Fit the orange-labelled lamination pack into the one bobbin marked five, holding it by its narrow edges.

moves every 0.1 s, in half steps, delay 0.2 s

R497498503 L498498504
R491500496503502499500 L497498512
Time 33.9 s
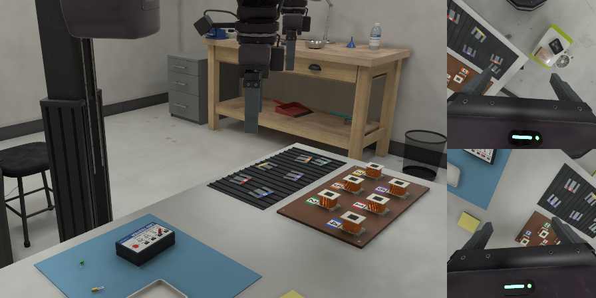C521 R512553426500600500513500599110e443452428 L543548532500600500513500599110e516464600

R481502483510504498500 L497500527e495484515
R465506476519504495500 L498500545e491470531
R446510474529502493500 L497496562e489470545
R439518499540494489500 L496496579e490480563
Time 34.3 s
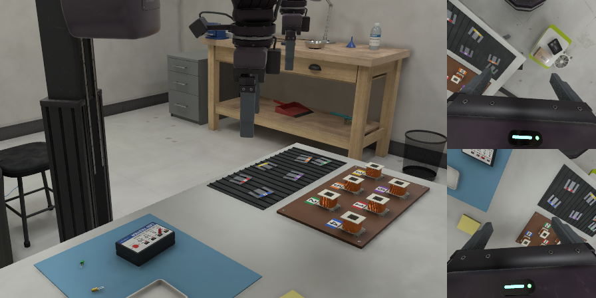C521 R509554423502600508516492598110e437455425 L543549538500600500514500599110e515460604

R440522537550486485500 L497498595e488492576
R457522573554478482500 L499500596e486498577
R477520601548470480500 L500500585e484500565
R494520613541466481500 L499500567
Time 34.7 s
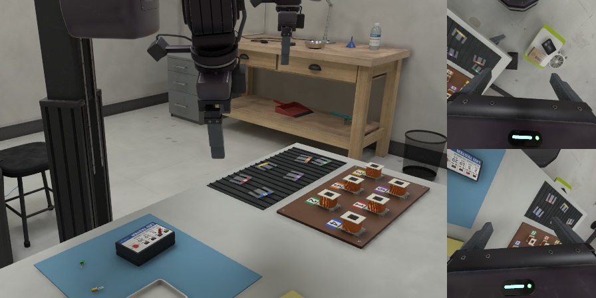C521 R497560432510587548499452588110e422469420 L542548558500600500513500599110e512457621

R505518614534466482500 L499500548
R509516603528470482500 L499500528
R508510580520474485500 L498500514
R506506566515478487500
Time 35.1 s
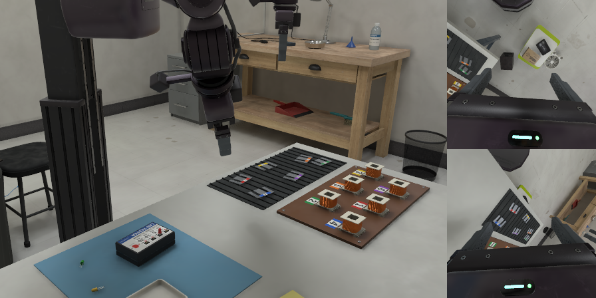C521 R499563453507573568474435571110e424482418 L542549567500600500514500599110e509457630

R504504565514478489500e524580510
R510508577513474486500e539560511 L497498503
R520510598518464479500e559560515
R527514612521454472500e581556520 L499500502
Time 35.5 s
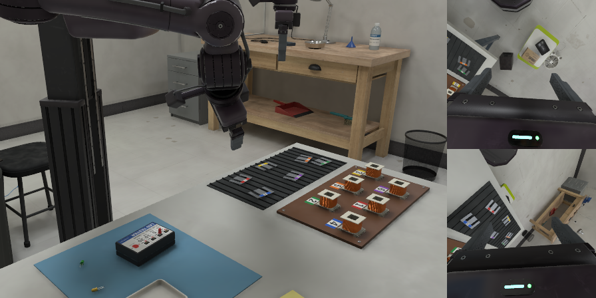C521 R501565468500564577455431557110e428503420 L542548568500600500514500599110e509457631

R531516612518448469500e597544528
R535518605515446467500e612528534
R534518596512442464500e622508541
R536520582507440459500e628486548 L497498503
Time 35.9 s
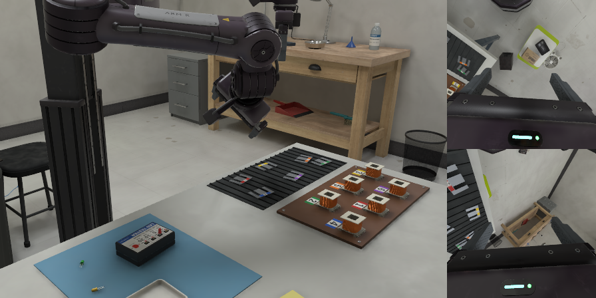C521 R508569492482554582424439524110e449512426 L542549567500600500513500599110e509457630

R539520565503438460500e629466559
R545520546499438458500e631444569
R554520530497438457500e623426583
R561522516493440457500e609420596
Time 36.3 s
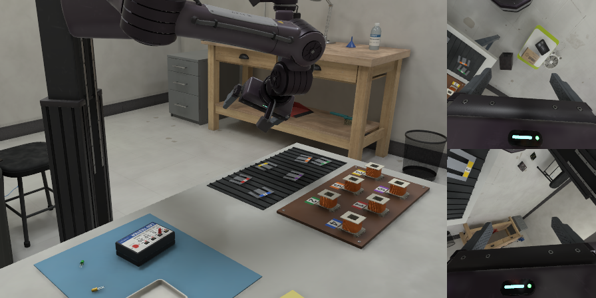C521 R519575507460561569408469474110e476505438 L542549568500600500513500599110e509457631

R568522504488440458500e595432612
R576522492486440457500
R583524486484440458500
R582524483481444459500
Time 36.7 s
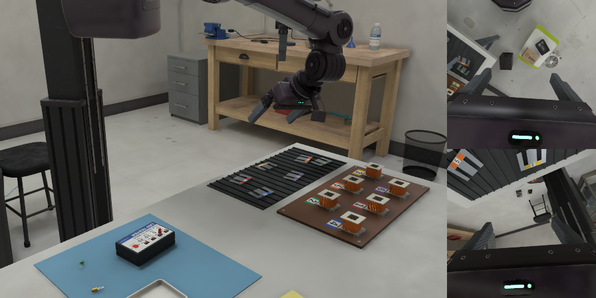C521 R536580507457579543424493435110e497491461 L542549568500600500513500599110e509457631

R575522483481450463500
R556520487486464472500
R528520497491482485500
R504520500
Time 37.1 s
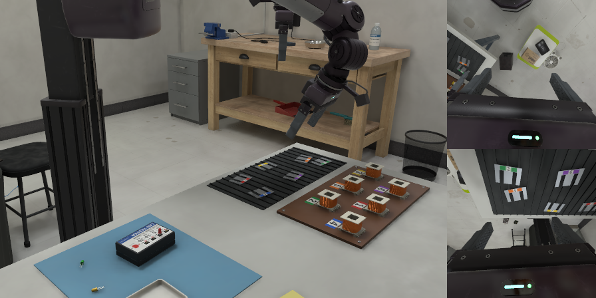C521 R552584505467592520449500414110e503487481 L542549568500600500513500599110e509457631

R495512502501500498500
hold
R494500499500500500500
R494500499
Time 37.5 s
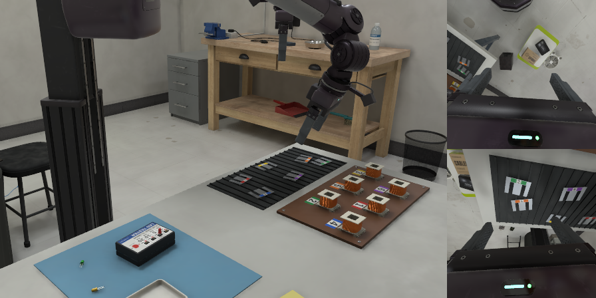C521 R552587505468593519449500414110e503489483 L542549568500600500513500599110e509457631

hold
hold
hold
R490498498 L496498498
R488498497 L494498499
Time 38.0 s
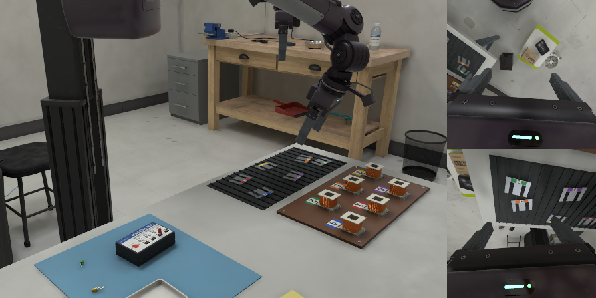C521 R552587505468593519449500414110e504490484 L542549568500600500513500599110e509457631

hold
hold
hold
R490506502500500500460
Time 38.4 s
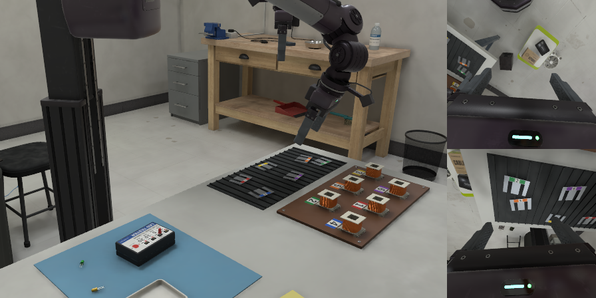C521 R552587505468593519449500414110e503489483 L542548568500600500513500599110e509457631

R488518503500500500460 L498498499
R486530502500502500460
R488536503
R490536502500500500460
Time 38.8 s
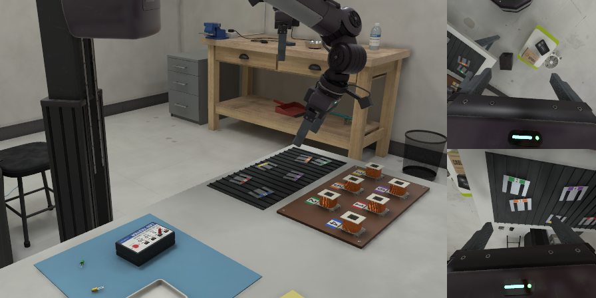C521 R550590505468593519449500414110e503491482 L542548568500600500513500599110e509457631

R492532503500500500466
R493526501
R493520501
R494514499
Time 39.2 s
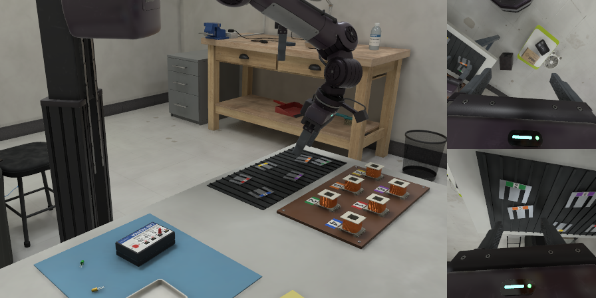C521 R549598506467593519449500414056e503497485 L542548568500600500513500599110e509457631

R495508498
R495504498
R494502499
hold
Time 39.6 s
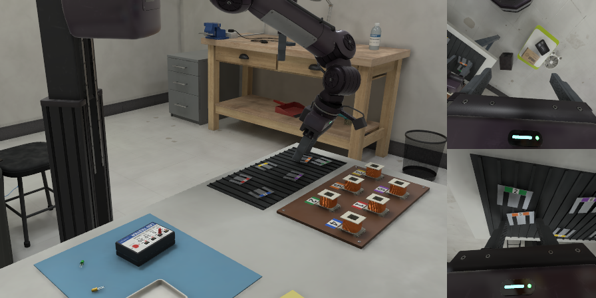C521 R549601506468593519449500414055e503499486 L542548568500600500513500599110e509457631

hold
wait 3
R496496500
hold
hold
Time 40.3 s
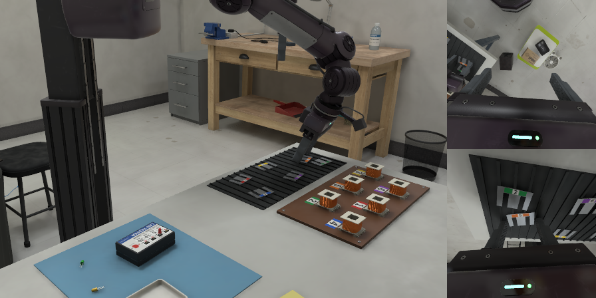C521 R549601506468593519449500414055e503499486 L542548568500600500513500599110e509457631

hold
R492500499501500498500
R492502499
hold
hold
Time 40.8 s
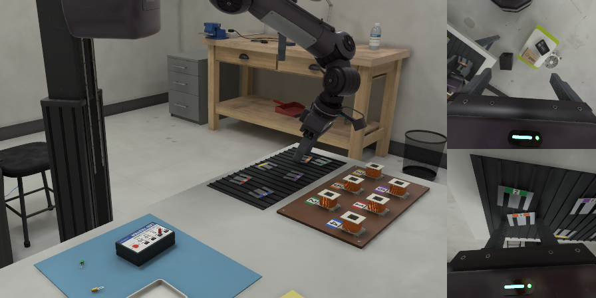C521 R549601506468593519449500414055e503499485 L542548568500600500513500599110e509457631

R496498500500498500487
hold
hold
R495498498
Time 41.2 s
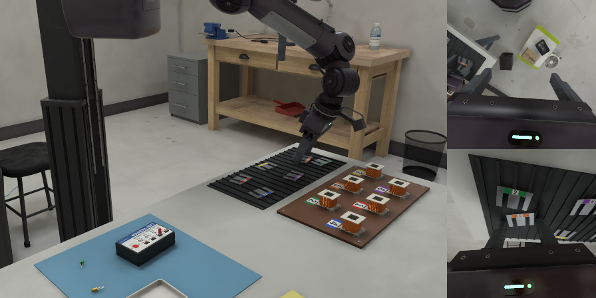C521 R549602506468593519450500414055e503499486 L542548568500600500513500599110e509457631

hold
R498498505501500498500
hold
R497498503501500498493
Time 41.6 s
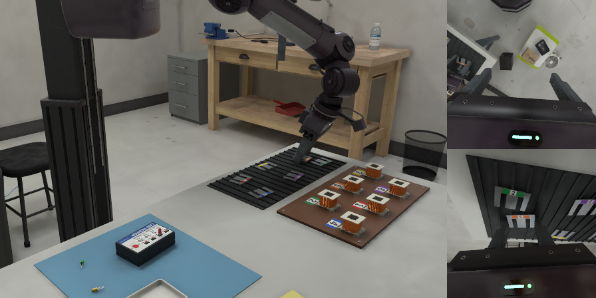C521 R549602505468593519449500414047e503499485 L542548567500600500514500599110e509457631

hold
R498498505503500499504
hold
hold
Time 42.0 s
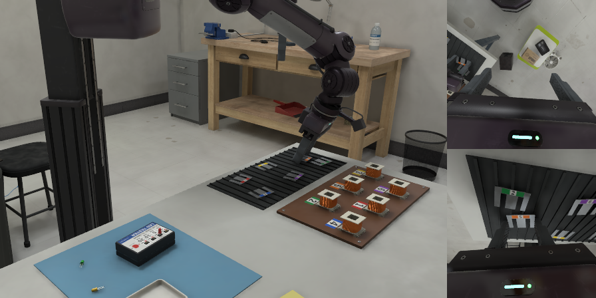C521 R549602505468593519449500414047e503499485 L542548568500600500513500599110e509457631

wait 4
R499488502
R501476498501500498500
R499464487495498496500
R502456477489496491500
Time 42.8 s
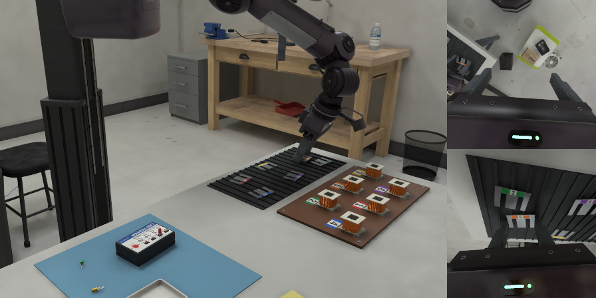C521 R550600505469593519449501414047e503497484 L542548568500600500513500599110e509457631

R507450464483494484500
R512448453478492475500
R522448440470492463500 L497498501
R531454430466492454500
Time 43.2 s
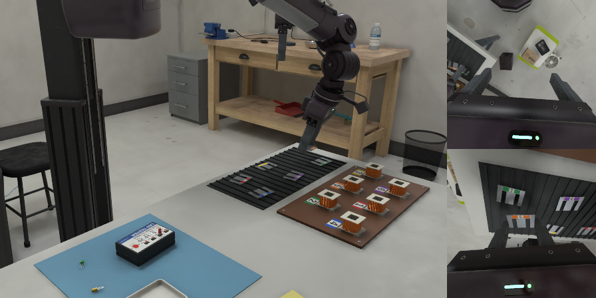C521 R552591499477597509452497412047e501485473 L542548568500600500513500599110e509457631

R536462428465494450500e477468448
R539474432466498448500e476492450
R539484436468504444500e481510459 L498500499
R537492440469508442500e486516472
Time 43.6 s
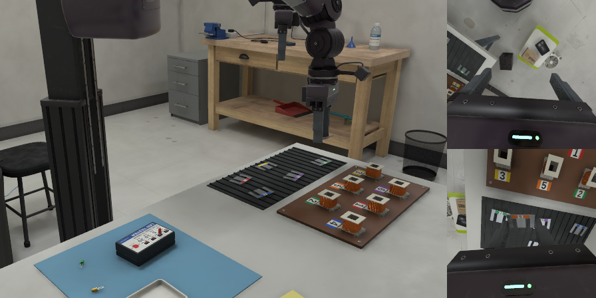C521 R559582484513598483454491412047e495477459 L542548568500600500513500599110e509457631

R533500440469510442500e491532481
R527508444470514443500e499552488
R518518449474516449500e500562500
R510524457477516457500e506562516
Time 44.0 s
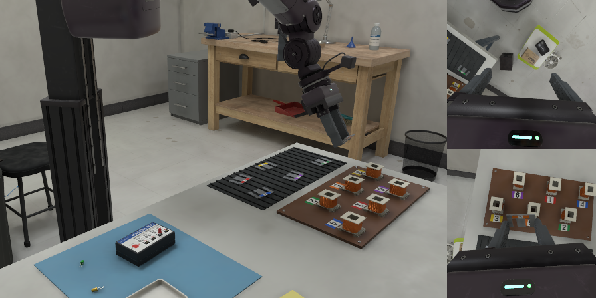C521 R567581471549577460445492417047e493483453 L542548568500600500513500599110e509457631

R506530466481516463500
R502534475485512474500 L497498501
R500530485493506486500
R499522493
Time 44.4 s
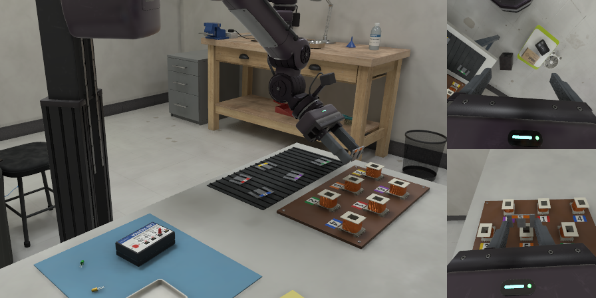C521 R570588461563551442433499426047e494496457 L542548568500600500513500599110e509457631

R500510496
hold
hold
hold
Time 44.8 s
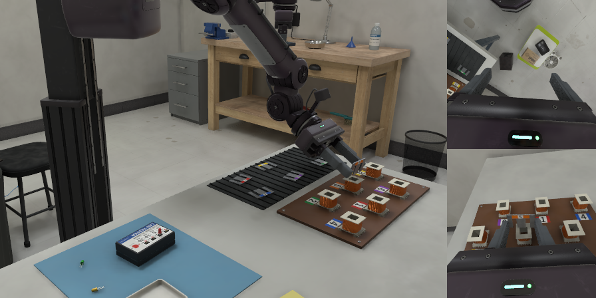C521 R571591460564549441432500426047e494498458 L542548568500600500513500599110e509457631

hold
hold
R501500503
hold
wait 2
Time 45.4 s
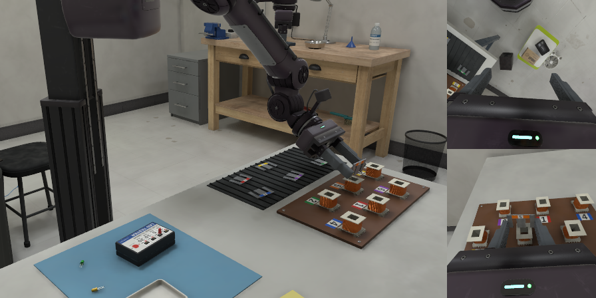C521 R571591460564549441432500426047e495498458 L542548568500600500513500599110e509457631

R496500498498500499500
R493502497
R491506496
R493506497
R496506500
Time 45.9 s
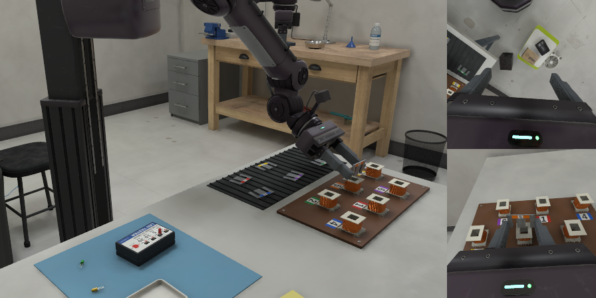C521 R570592460564549441432499426047e494498458 L542548568500600500513500599110e509457631

R497506503
R497506503
Re496512500
R498504504499500502500
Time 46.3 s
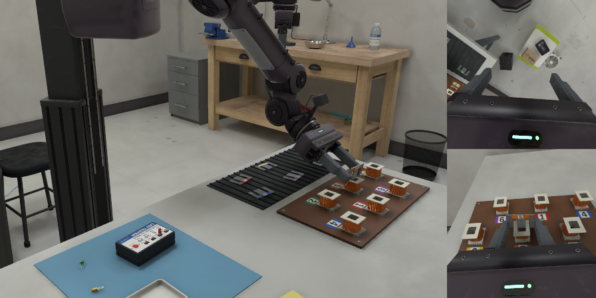C521 R570593460564548440432499426047e495499459 L542548568500600500513500599110e509457631

R498502499e497510497
R496498498
R496498498
R497500501
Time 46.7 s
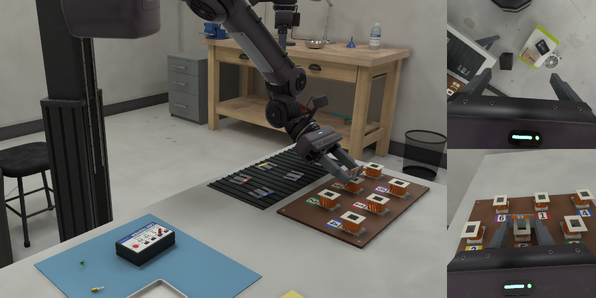C521 R570595460564548440432499426047e493501457 L542549568500600500513500599110e509457631

R497502501
R497504501
R497506501
R497506501
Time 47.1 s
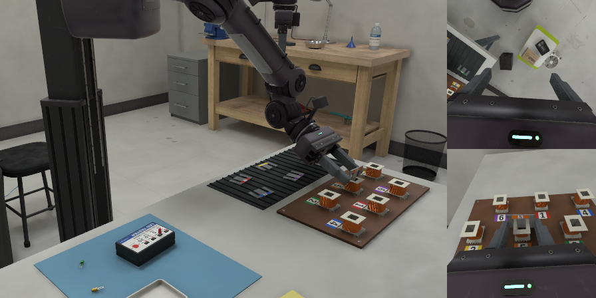C521 R570595460564548440432499426047e493502458 L542548568500600500513500599110e509457631

R495506502
R495508502
R496510500
R497510501
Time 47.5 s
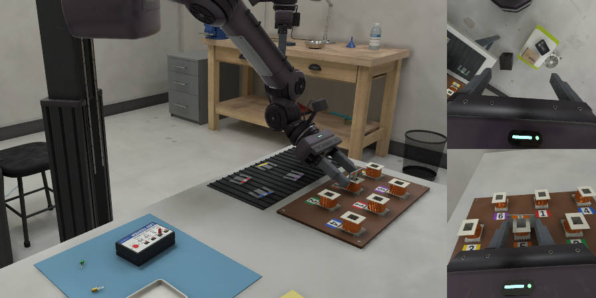C521 R569597460564548440432499426047e494503458 L542548568500600500513500599110e509457631

R497508501
R497506501
R496504500
R495504502
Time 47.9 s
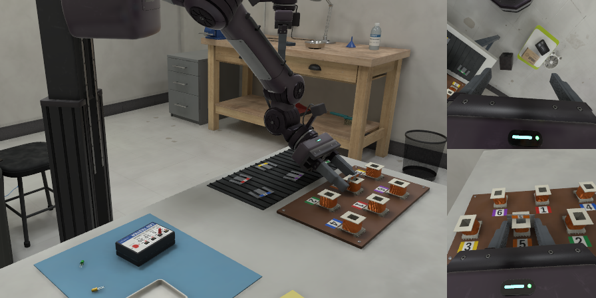C521 R569599460564548440432499426047e494504460 L542548568500600500513500599110e509457631

hold
hold
hold
R495506502503500503500
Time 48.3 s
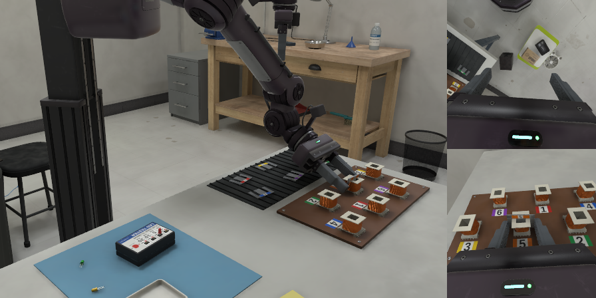C521 R569599460564547440432499427047e494505460 L542548568500600500513500599110e509457631

R494508504
hold
hold
R498498499500500500500
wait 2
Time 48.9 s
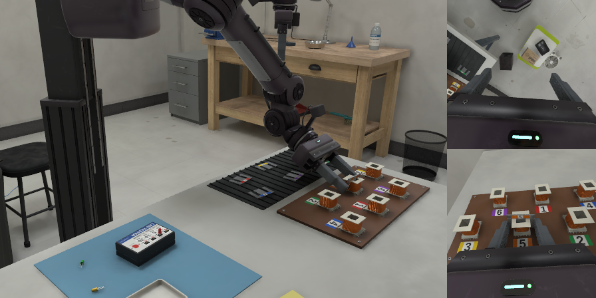C521 R569599460564548440432500427047e494505460 L542548568500600500513500599110e509458631

hold
R497500501500500500516
hold
hold
hold
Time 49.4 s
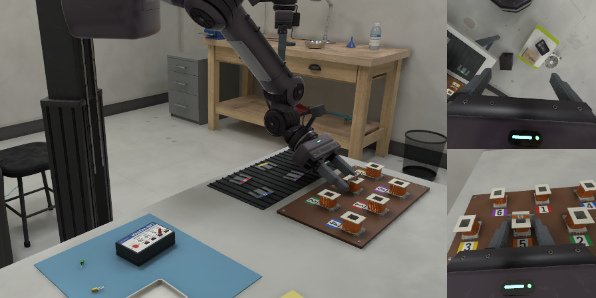C521 R569600460564548440432500427052e494505460 L542548568500600500513500599110e509457631

R498496499500500500505
R495494502501500503500
R490490507501500503512
R486476511501500503500
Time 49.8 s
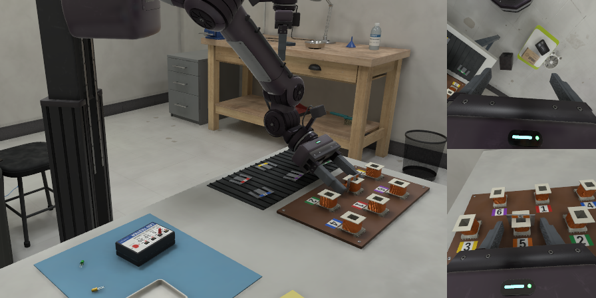C521 R569600460564548440432499427068e494504459 L542548568500600500513500599110e509457631

R483460514501500503530
R481444518500500500500
R479434519
R479438519
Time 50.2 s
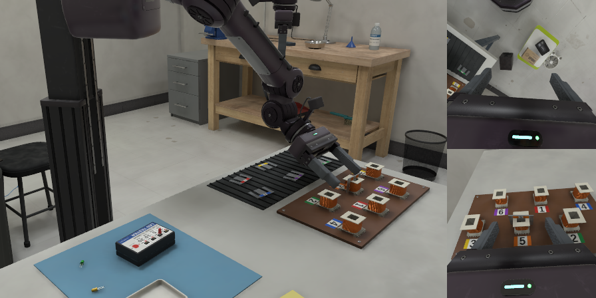C521 R566593463563550441432499427101e492501455 L542548568500600500513500599110e509457631

R482448516
R486460511
R490472507
R493482506
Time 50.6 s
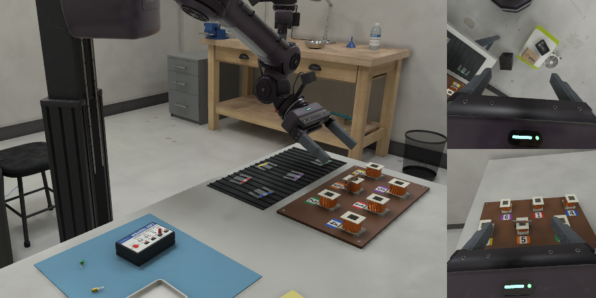C521 R563581467564550441432499426110e490501451 L542548568500600500513500599110e509457631

hold
hold
hold
hold
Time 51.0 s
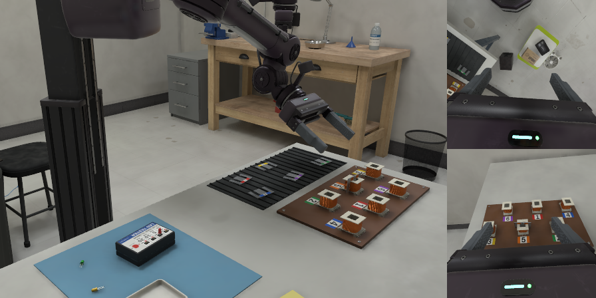C521 R562578468563550441432499427110e489501451 L542548568500600500513500599110e509457631

hold
hold
hold
hold
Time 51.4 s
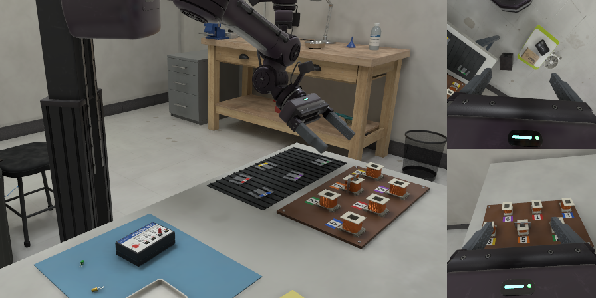C521 R562578468563550441432499427110e489501451 L542548568500600500513500599110e509457631

hold
hold
hold
hold
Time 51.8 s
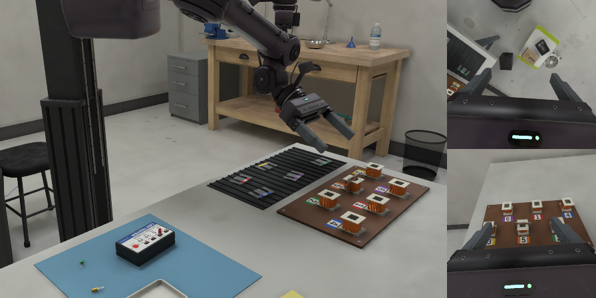C521 R562578468563550441432499427110e489501451 L542548568500600500513500599110e509457631

done
